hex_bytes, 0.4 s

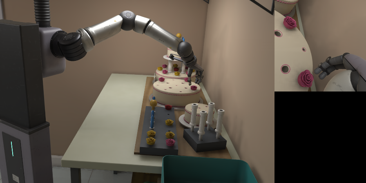R 295 407 1353, 0 100 0, 83 0 56, 36, tips 13 15 104, 20 63 105, 5 64 105, -8 35 51. Base. Camera 547, 1 32 95, 100 -3 0

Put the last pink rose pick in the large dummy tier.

5484617677FB8009218B48008008008008008008008008008007F9817800800800
